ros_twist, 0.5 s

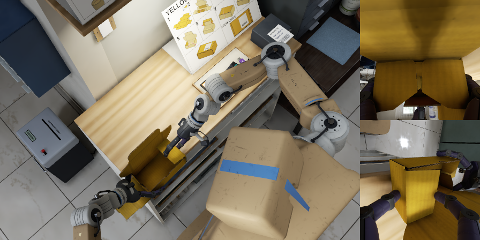R 392 -7 72, 9 68 -73, -5 73 68, 56, tips 0 -41 146, 0 32 147. L 389 113 23, 2 -79 -61, 100 3 0, 105, tips 0 61 146, 0 -61 148. Base. Camera -8 224 1347, 33 -24 -91, -69 -72 -6

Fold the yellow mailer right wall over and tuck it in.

right_twist: {linear: {x: 0.000, y: 0.005, z: -0.015}, angular: {x: -0.30, y: 0.00, z: 0.00}}
right_gripper: {position: 0.036}
right_thumb: {thumb_x: 0.000, thumb_y: 0.011, thumb_z: -0.002}
right_index: {index_x: 0.000, index_y: -0.015, index_z: -0.004}
left_twist: {linear: {x: 0.000, y: -0.001, z: 0.000}, angular: {x: 0.00, y: 0.00, z: 0.00}}
left_gripper: {position: 0.111}
left_thumb: {thumb_x: 0.000, thumb_y: 0.011, thumb_z: -0.002}
left_index: {index_x: 0.000, index_y: -0.011, index_z: -0.002}
cmd_vel: {linear: {x: 0.000, y: 0.000}, angular: {z: 0.000}}
